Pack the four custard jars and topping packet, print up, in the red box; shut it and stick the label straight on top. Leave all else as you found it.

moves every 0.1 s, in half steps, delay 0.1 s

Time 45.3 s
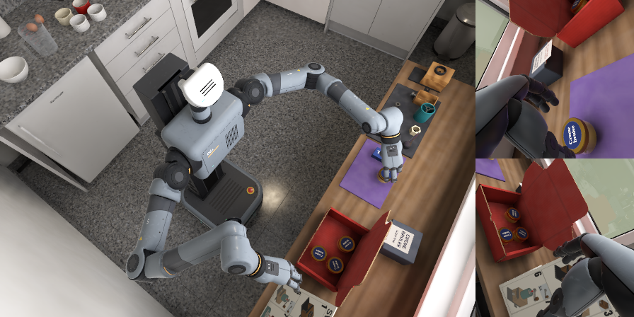C564 R511732267498598480600500491096t517487622i529606623m506607625r482607621e413732274 L629769364532594491504508600070t517496624i527410625m506410625r487460566e562742460

L500500500
hold
L500502500
L502518499
L505534497
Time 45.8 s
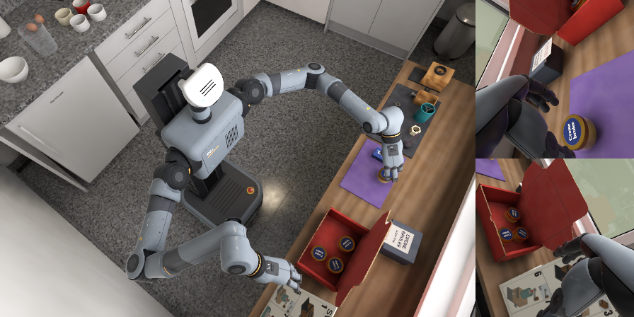C564 R511732266498598480600500491096t517487622i529606623m506607625r482607621e413732274 L630770364532594491504508600070t517496624i527410625m506410625r487460566e562742460

L507546498
L509550498t500498500i500502500m500503500
L507544498t500493500i499508500m500508500
L504532499t500489500i499511500m500512500
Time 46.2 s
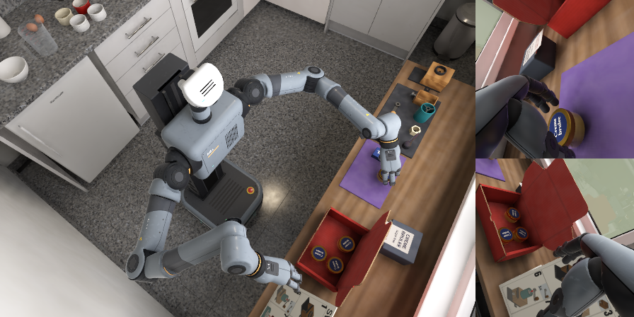C564 R511732266498598480600500491096t517487622i529606623m506607625r482607621e413732274 L632780364532594491504508600067t517495624i527411625m506412625r487460566e561746458

L502516499t500490500i499511500m500512500
Lt500491500i500505500m500501500
Lt500499500i500501500m500502500
Lt501491499i500504499m500505498r500500498
Lt501484498i499508499m500510498r500500497
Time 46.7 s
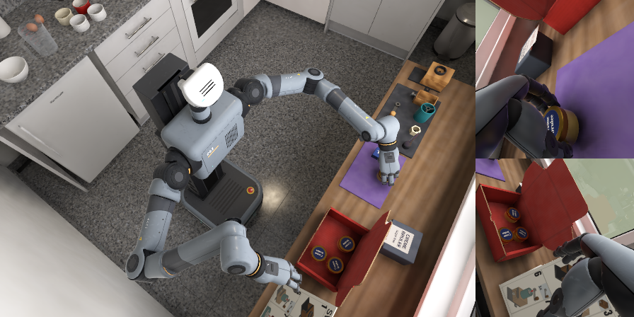C564 R511732266498598480600500491096t517487622i529606623m506607625r482607621e413732274 L632783364532594491504508600052t517488624i526421625m506420625r487460566e561748458

Lt501481497i499509499m500510497r500500497
L498498500t501479497i499511499m500512498r500500497
L490484491500502500500r500500497
L478468482500506500500r500500497
L461452468500510500500t502479497r500500497
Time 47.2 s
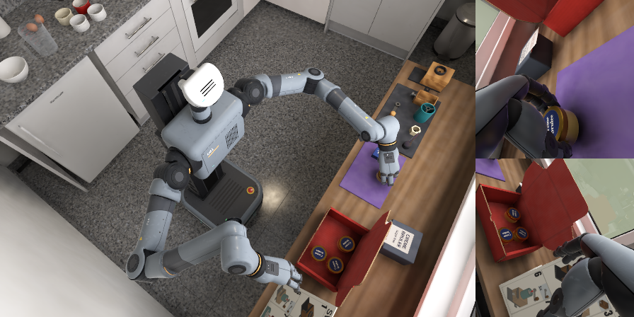C564 R512732267498598480600500491096t517487622i529606623m506607625r482607621e413732274 L631781362532594491505508600050t516487624i526422625m506421625r487460561e561747458

L447446454500514500500
L438448443500516500500r500499498
L431454436500516500500
L428460433500516500500e511488472
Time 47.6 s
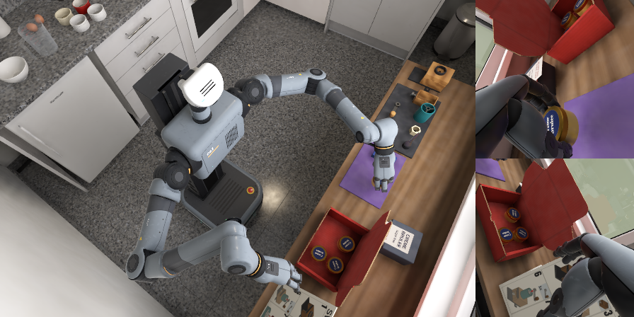C564 R511732266498598480600500491096t517487622i529606623m506607625r482607621e413732274 L618770352531594487516508598050t517487624i526422625m506421625r487459558e563745455

L426464432498516500500r500499499e510494467
L426470432498516500500e510500461
L425474430500516502500
L425480430500516502500
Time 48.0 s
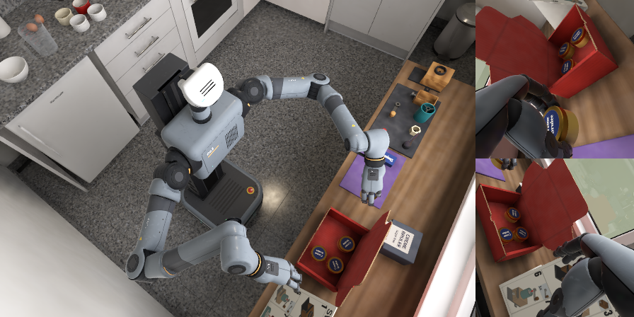C564 R511732267498598480600500491096t517487622i529606623m506607625r482607621e413732274 L602763336530594483528508596050t517487624i526422625m506421625r487458557e565744447

L423486429500516500500
L422494431498516500500
L422502431498516500500
L424510434500516500500
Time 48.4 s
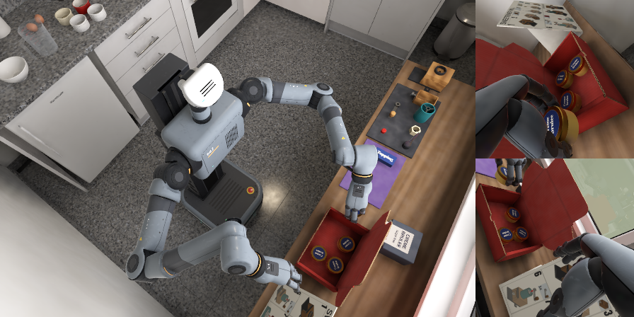C564 R511732266498598480600500491096t517487622i529606623m506607625r482607621e413732274 L585761321527594480540508591050t517487624i526422625m506421625r487458557e566745436

L427516437500514500500
L439520448500512500500
L454518460498510500500
L475508477498506501500
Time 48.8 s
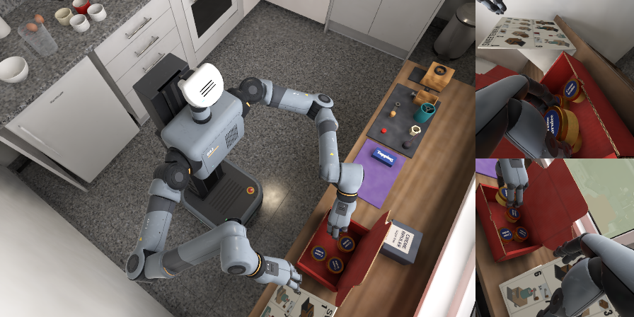C564 R511732266498598480600500491096t517487622i529606623m506607625r482607621e413732274 L570765307525594478549507587050t517487624i526422625m506421625r487458557e565747424

L491502494
hold
hold
hold
hold
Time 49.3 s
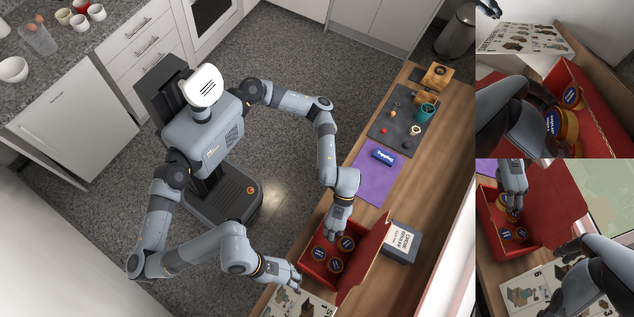C564 R511732266498598480600500491096t517487622i529606623m506607625r482607621e413732274 L568766306524594477550508586050t517487624i526422625m506421625r487458557e565748421

L501498502
hold
hold
hold
L500518500
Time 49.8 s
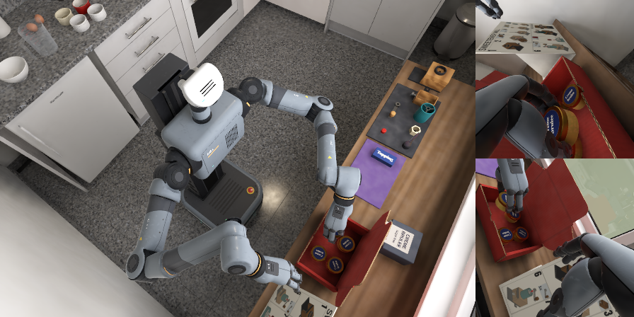C564 R511732266498598480600500491096t517487622i529606623m506607625r482607621e413732274 L568766306524594477550509586050t517487624i526422625m506421625r487458557e565748422

L500540500
L500554502
L500560502
L498554501e496516509
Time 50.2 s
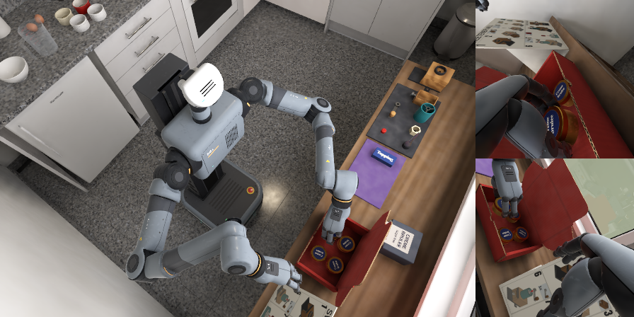C564 R511732266498598480600500491096t517487622i529606623m506607625r482607621e413732274 L568775306524594477550508586050t517487624i526422625m506421625r487458557e564751423

L498542501
L500530500500500498500
L500520500t502484498i499507499m500509498
L498510500t501495500i500503500m500503500
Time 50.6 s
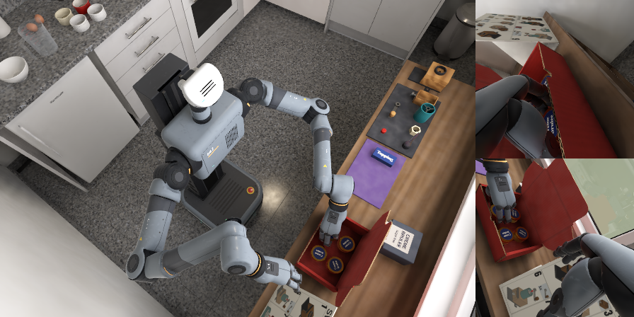C564 R511732266498598480600500491096t517487622i529606623m506607625r482607621e413732274 L568784306525594477550508586050t517487624i526422625m506421625r487458557e563755424

Lt500501500i500499500m500499500
L500500502t500501500
Lt500501500i500498500m500498500
Lt500502500i500498500m500498500
Lt500505500i501493500m500494500r500501501
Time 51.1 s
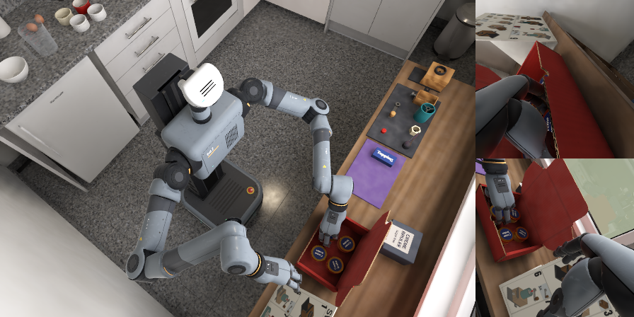C564 R511732266498598480600500491096t517487622i529606623m506607625r482607621e413732274 L568784306525594477550508586054t517490624i527420625m506418625r487458557e563755424

Lt500507500i501491500m500492500r500501505
Lt500504500r500501505
Lr500501506
Lr500501505
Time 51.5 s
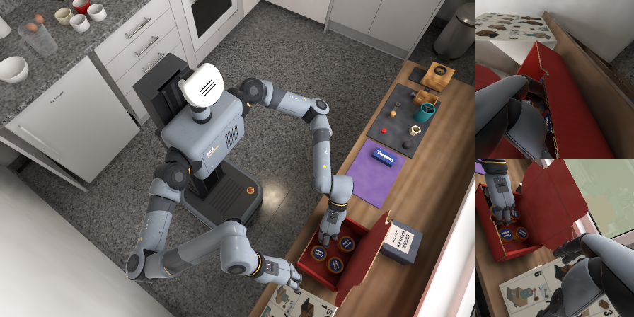C564 R511732266498598480600500491096t517487622i529606623m506607625r482607621e413732274 L568785306525594477550508586068t516496624i527411625m506411625r487459562e563755424

Lm500500499
Lr500500502
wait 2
L500474498500502500500m500501500
L503444497t500494500i500502500m500503500r500500499
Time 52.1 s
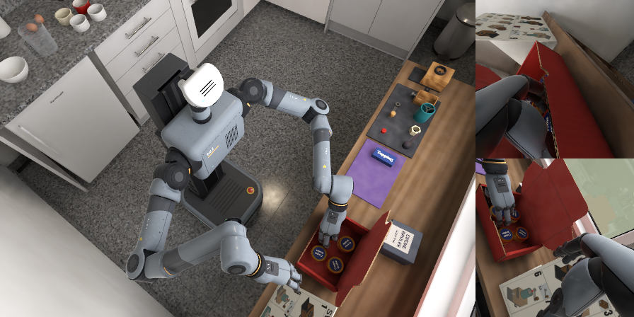C564 R511732266498598480600500491096t517487622i529606623m506607625r482607621e413732274 L568784306525594477550508586069t516496624i527411625m506411624r487460566e563755424

L506422499501502502500t500499500i500501500r500500501
L514412503501502502500t500496500i500502500r500500499
L527414517502504500500t501489500i500506500m500506500r500500498
L541428533502504500500t500499500i500500499m500501500r500500501
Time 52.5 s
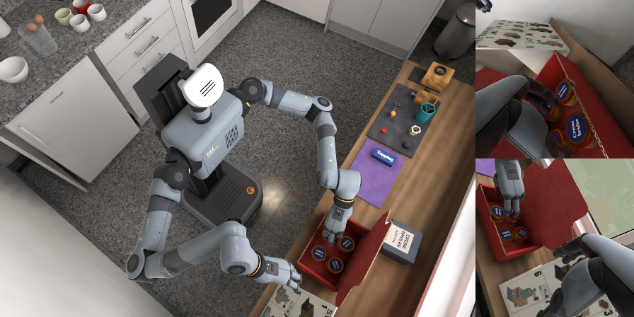C564 R511732266498598480600500491096t517487622i529606623m506607625r482607621e413732274 L570769306524594477551508585064t517493624i527412625m506413624r487460567e565748422

L555450551501504502500t500504500i500499500m500498501r500500501
L564470565m500497500
L568486576502502500500
L567496580502504500500
